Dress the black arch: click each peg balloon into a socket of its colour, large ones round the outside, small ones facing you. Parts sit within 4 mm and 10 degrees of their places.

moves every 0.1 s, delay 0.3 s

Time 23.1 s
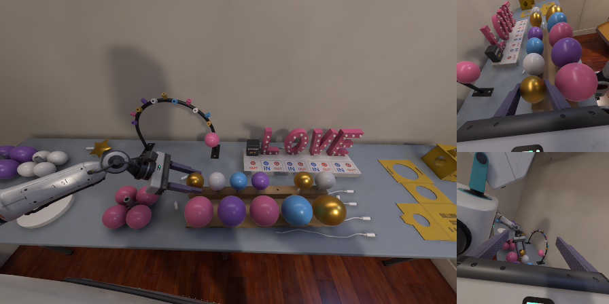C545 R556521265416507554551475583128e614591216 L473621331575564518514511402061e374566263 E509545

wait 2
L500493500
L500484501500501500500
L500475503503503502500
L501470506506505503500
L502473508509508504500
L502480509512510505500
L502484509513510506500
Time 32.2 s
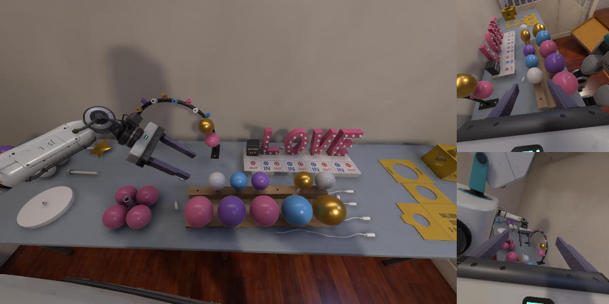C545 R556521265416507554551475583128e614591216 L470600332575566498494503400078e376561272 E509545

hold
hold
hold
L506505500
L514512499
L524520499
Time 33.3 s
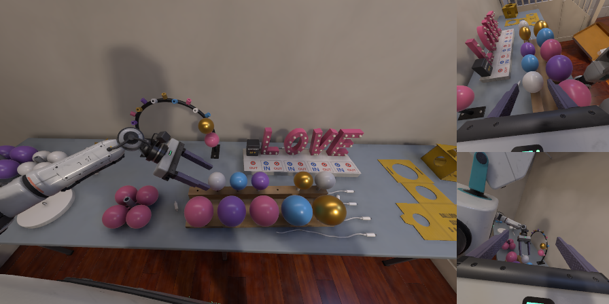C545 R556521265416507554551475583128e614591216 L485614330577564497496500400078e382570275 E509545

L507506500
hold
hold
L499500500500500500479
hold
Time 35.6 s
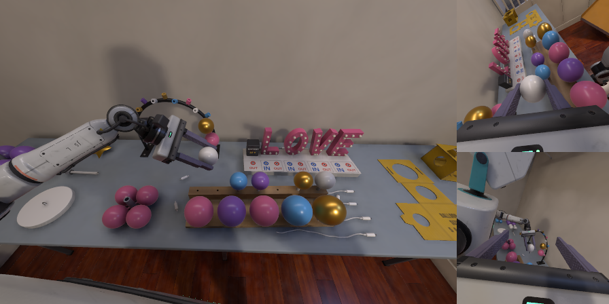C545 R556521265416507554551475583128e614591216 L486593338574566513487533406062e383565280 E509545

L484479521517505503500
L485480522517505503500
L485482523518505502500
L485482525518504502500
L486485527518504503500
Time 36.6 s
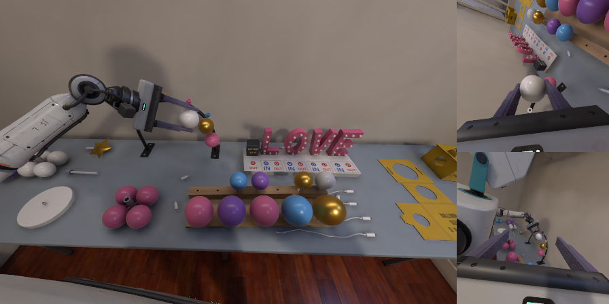C545 R556521265416507554551475583128e614591216 L470573364573555541466581452062e379559278 E509545

L500505510
L500501503500500500500
hold
hold
L500501500500500500490
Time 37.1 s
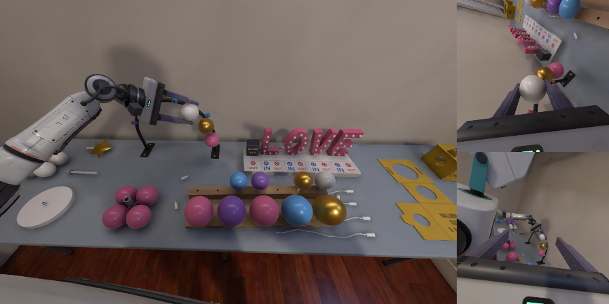C545 R556521265416507554551475583128e614591216 L468575377573552544465584460063e385562284 E509545

L500502502
L500503504
L500503506
L500504508
L500506510
L499507512
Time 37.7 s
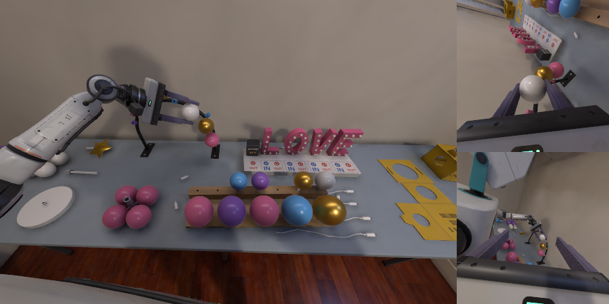C545 R556521265416507554551475583128e614591216 L468576378573552544465584460063e386563284 E509545

L499506508
L497506507
L497507509
L497509510
L497509512
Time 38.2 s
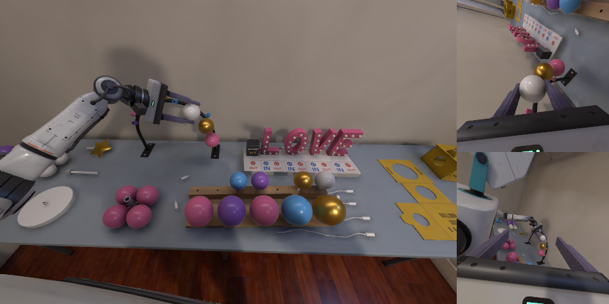C545 R556521266416507554551475582128e614591216 L468577382574551543465585460063e389564288 E509545

L497510513
hold
hold
L498507509
L498505506
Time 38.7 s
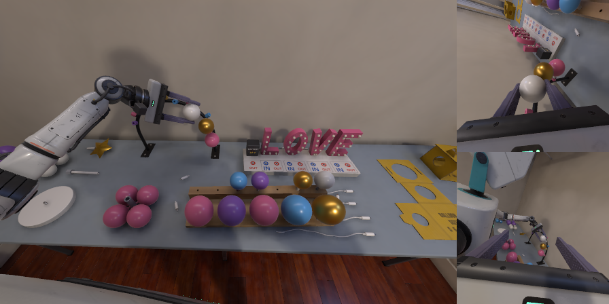C545 R556521266416507554551475582128e613591217 L468578383574551543465585460063e390564289 E509545

L499503504
L499502503500499501515
hold
hold
hold
hold
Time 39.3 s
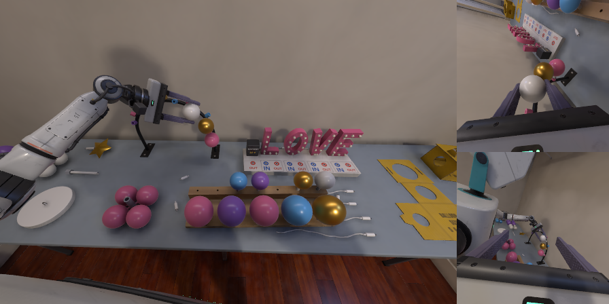C545 R556521265416507554551475583128e614591216 L468577382574552543464584460063e389564287 E509545

hold
L499499498
L494496496
L488492493
L479485487
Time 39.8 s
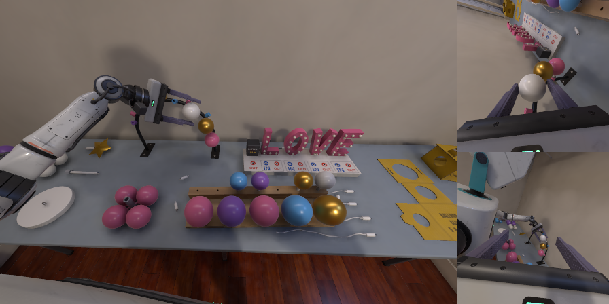C545 R556521265416507554551475583128e614591216 L468578382574552543464584459078e389564287 E509545

L472480480
L470485471496498500500
L474493465491496499530
L482502463487496498500
L489508464485495498500
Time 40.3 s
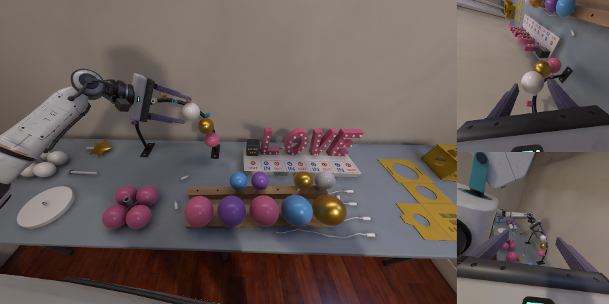C545 R556521265416507554551475583128e614591216 L461573378573552544464584460078e382560281 E509545

L493511466484494498500
L495513467483494498500
L497514467483494498500
L498515467483495499500
L499515468483495499500
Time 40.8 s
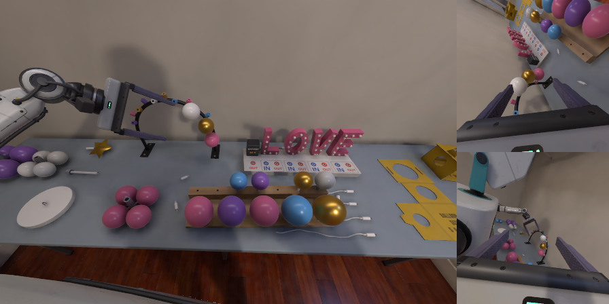C545 R556521265416507554551475583128e614591216 L450573357571560538472573438108e370552266 E509545

L500516469484494498500
L501517469484494498500
L501517469483494498500
L502517469483494498500
L504518470484494499500
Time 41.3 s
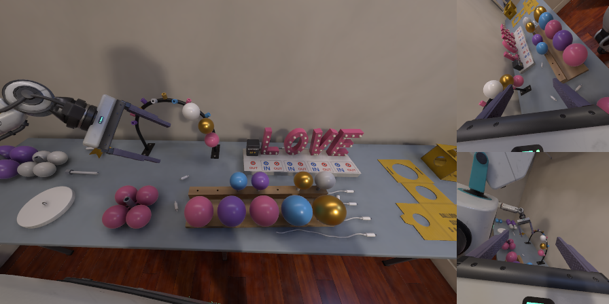C545 R556521265416507554551475583128e614591216 L449581339569568526483550415108e365543257 E509545

L505519471484495499500
L506519471484495498500
L507520471484494498500
L509522473484494499500
L514527474485495499500
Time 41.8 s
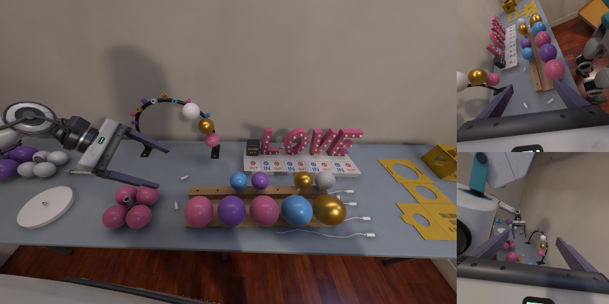C545 R556521265416507554551475583128e614591216 L450591322569572512495521402108e363536251 E509545

L518529476488496499500
L517523484493497499500
L513515493
L507507498
hold
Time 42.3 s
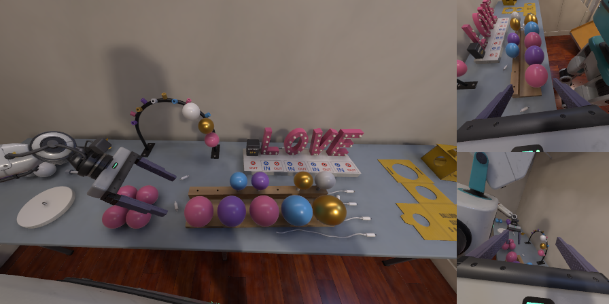C545 R556521265416507554551475583128e614591216 L457605307570571499506492400108e364538252 E509545

hold
hold
hold
L506506500
L513514500
L522523500
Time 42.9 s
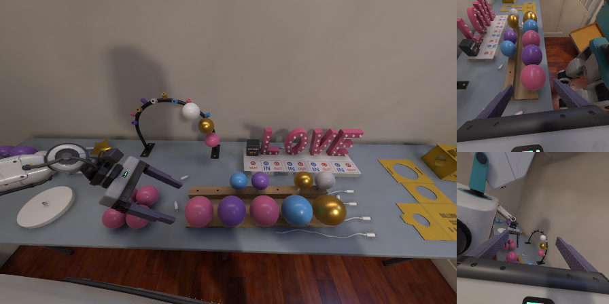C545 R556521265416507554551475583128e614591216 L461609305571571498507490401108e364542253 E509545

L528529499
L529529499
L525525499
L519518499
L513513500
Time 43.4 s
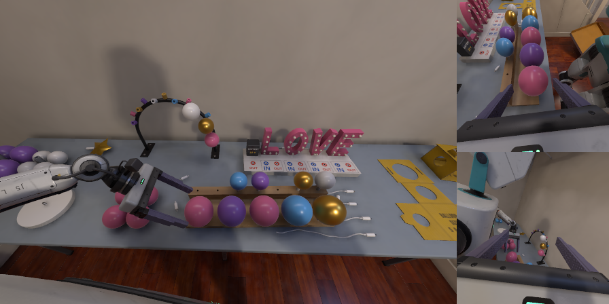C545 R556521265416507554551475583128e614591216 L470618305571571498507490401108e367554258 E509545

L506507500
hold
hold
L500500500500500500477
L500500500
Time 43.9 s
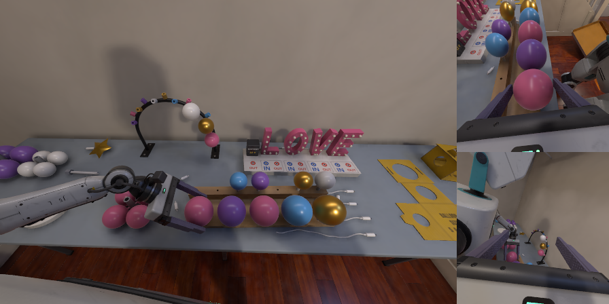C545 R556521265416507554551475583128e614591216 L479627305571571498507490401108e373565262 E509545

hold
hold
hold
hold
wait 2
L500492500500500500492
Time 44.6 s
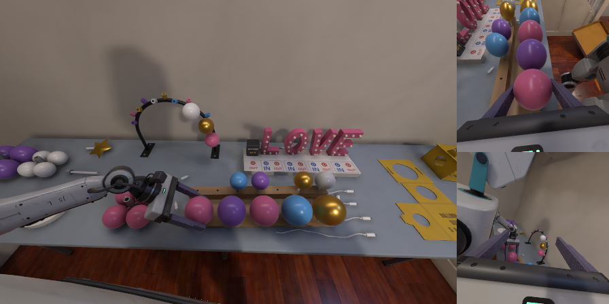C545 R556521265416507554551475583128e614591216 L479627305571571498507490401091e373565262 E509545

L500483501
L501474506
L502467512500499500500e500490509
L503462520501496501504
L504458527503493502500
L504458531504491503500
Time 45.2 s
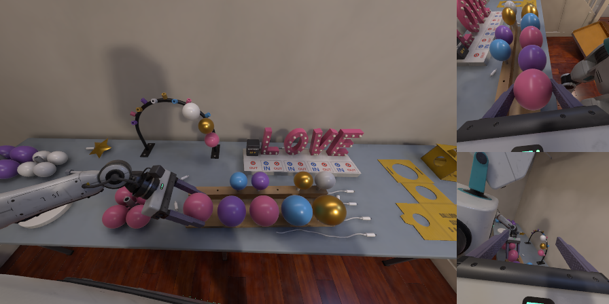C545 R556521265416507554551475583128e614591216 L479620306571571498507490401090e372563262 E509545

L504459533505488504500
L503459535506486504500
L503460536506486504500
L502460536506486504500
L502461537506485505500
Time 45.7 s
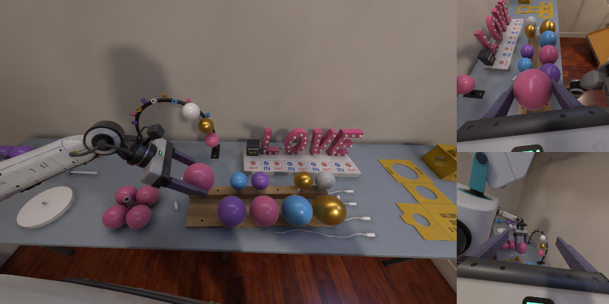C545 R556521265416507554551475583128e614591216 L481598321566574512522497402090e375559271 E509545

L502461537506485505500
L501462538506485505500
L501463539506485505500
L501464540506485505500
L500465540506486505500
